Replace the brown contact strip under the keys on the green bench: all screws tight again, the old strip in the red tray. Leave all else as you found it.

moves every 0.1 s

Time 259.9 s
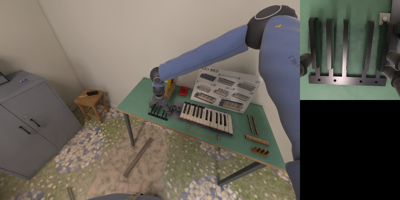C543 R518667400509598519591499460128t500423677i515572678m485573678e592520357

R498492498
R498489498
R498488498
R498486497
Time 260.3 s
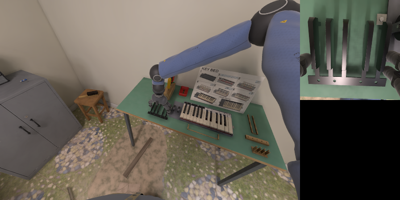C543 R517662399509598519591499460128t500422676i515572678m485572678e593517357

R498486497
R499492499
R499498500
hold
hold
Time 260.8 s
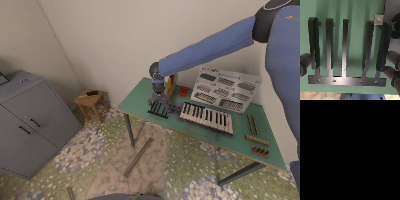C543 R517659399509598519591499460128t500422676i515572678m485572678e593515356

R502488500500503500500
R507475500499509500500
R516467500499519500500
R524467499499529501500e522482486
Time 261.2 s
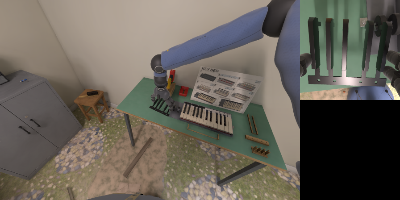C543 R523648399512598516581499441128t500422676i515572678m485572678e597510353

R530475498498533502500
R535484498498534501500
R538493497498535501500
R538497497499535502500
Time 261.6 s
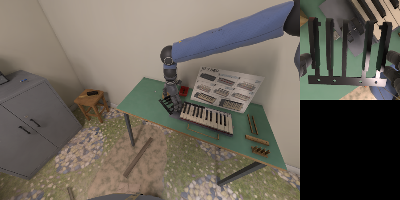C543 R539641397515599506540500408128t500422676i515572678m485572678e609508348

R541501496499535502500e540508484
R542503496499535502500
R542504496500535501500
R542504495500534501500
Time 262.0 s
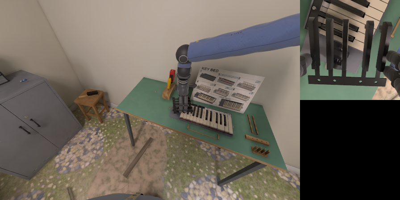C543 R558642396512599499486500401128t500422676i515572678m485572678e625513342

R542504494500534502500
R543503494500535502500e541509474
R543502495501535501500e535495472
R543502495501535501500e536495469
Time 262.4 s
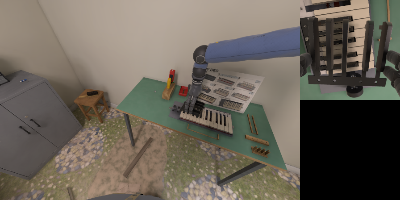C543 R577644393507600494437500423128t500422676i515572678m485572678e640515332

R542501493501535502500e540506467
R543502493502535501500
R544502494502535501500
R544503494502535501500
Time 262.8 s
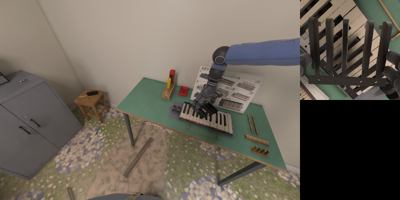C543 R597645391501600494406499467128t500422676i515572678m485572678e656519319

R543504494502535500500e535515464
R542506494502535499500e532512464
R542509494503535499500e529516466
R540513494503533499500e527518467
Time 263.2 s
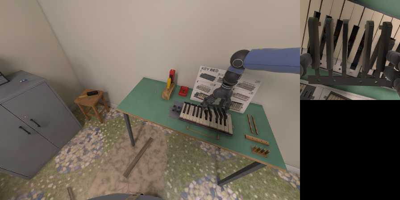C543 R617649388499600498402499521128t500422676i515572678m485572678e669526306

R529517495502524500500e520516475
R517519497501514500500
R507512500500507499500
hold
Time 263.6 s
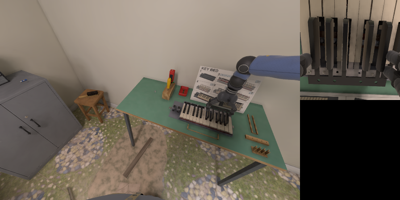C543 R624655388499600500409499540128t500422676i515572678m485572678e673531300

hold
hold
R499500499
R499501500
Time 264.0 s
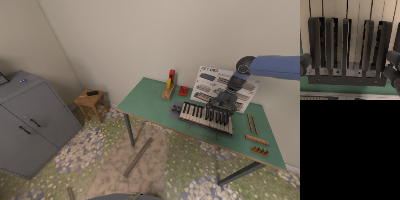C543 R624655388499600500408499540128t500422676i515572678m485572678e673531301

R499506500500500501500
R499510501499500501500
R499510501
R498508501
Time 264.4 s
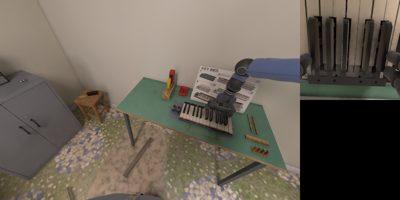C543 R624659388498600499408499540128t500422676i515572678m485572678e673533302

R499507500
R499507499
R499507499
R499506500
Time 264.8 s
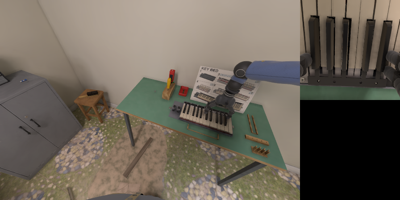C543 R624662388498600499408499540128t500422676i515572678m485573678e673535302

hold
R499501500
hold
hold
R499500500500500501500
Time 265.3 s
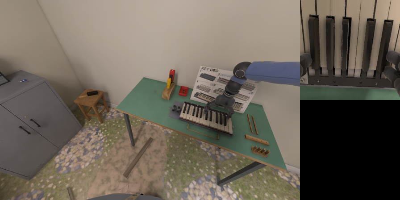C543 R624663388498600499409499540128t500422676i515572678m485572678e673535302

hold
hold
Rt500508502i500495501m500495501
Rt500500501i500500501m500500501
Rt500498500i500502500m500502500
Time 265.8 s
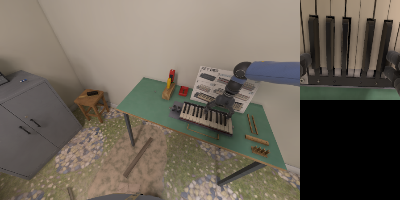C543 R624663388498600499409498540129t500422676i515573678m485573678e673535302

Rt500497500i500502500m500502500
Rt500497500i500503500m500503500
R499500500500500500500t500497500i500503500m500503500
hold
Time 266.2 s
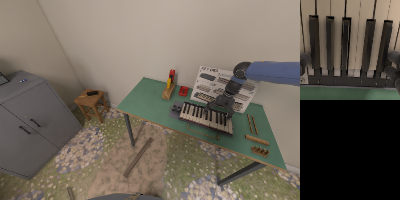C543 R624663388498600499409499540137t500418677i515577678m485577678e673535302

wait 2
Rt500499499
R499493500
R499480500e504490491
R489473505t500502501i500501500m500501500
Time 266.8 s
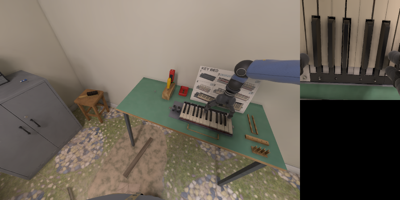C543 R623659388498600499409498540138t500417676i515577678m485577678e673533301

R471475512501498499500t500503501
R457482518501497499500
R452488521501497499500t500502500e480493526
R452494521502497499500e478494527
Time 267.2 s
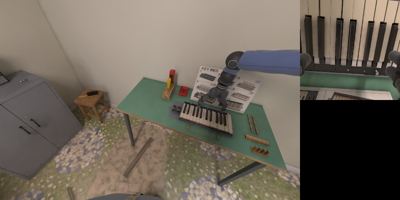C543 R607650395499600501407499537136t500419677i515578678m485578678e665528311

R450495521502497499500e477497527
R450497520502497499500e476500527
R450497521503497499500e475500526
R450497521503497499500e474499525
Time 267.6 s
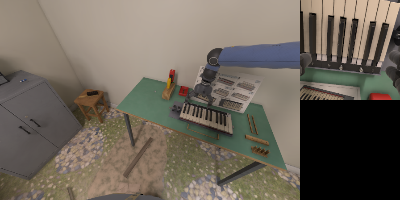C543 R585649404501600504406499533135t500420676i515578678m485578678e652526326

R450497520502497499500e473501525
R450498520502497500500e473500523
R451498521503497500500
R451498522503497499500
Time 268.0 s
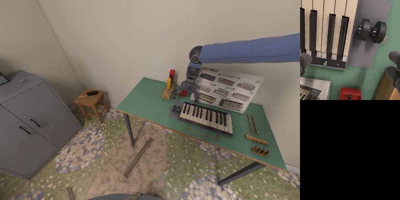C543 R564648413501600507404499529135t500420676i515578678m485578678e636526338

R451498523502497499500e467501522
R452497525503497499500e465499521
R453497526503496499500e465500519
R454498526503496499500e465503518
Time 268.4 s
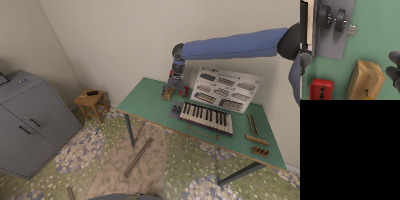C543 R542647424502599510403500524135t500420676i515578678m485578678e617526350

R454499526503497500500e464503517
R454499527503497500500e462502516
R454499527503497499500e462503514
R454500528503497499500e460505513
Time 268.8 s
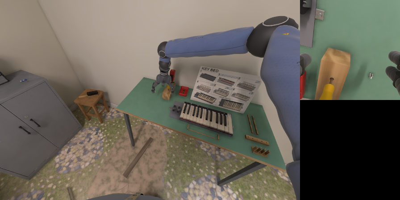C543 R522646435503599513402500519135t500420676i515578678m485578678e596527358

R456501530503497499500e459507512
R464502530503497500500e466507509
R477504527503498500500e475505506
R489505518e488505503
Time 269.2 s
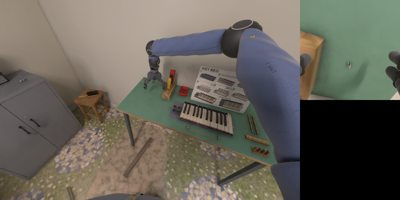C543 R507647448503599516401500515135t500420676i515578678m485578678e578530362

R497503508
hold
hold
hold
